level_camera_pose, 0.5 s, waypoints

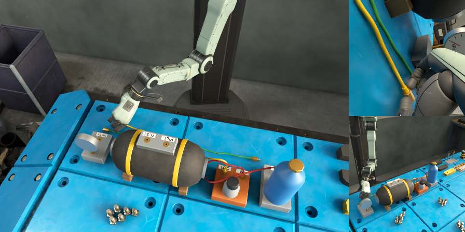R -280 988 709, -53 83 16, -35 -4 -94, 6, tips 22 38 128, 24 74 130, 8 52 90, -14 49 80. Base. Camera 1790, -2 80 60, 100 3 0
R430747427447583516465496406006t500500500i500500500m500500500r500500500 B500500500

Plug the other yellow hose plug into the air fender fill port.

R430747427447583517465497406000t501505498i501493498m500500496r500500496
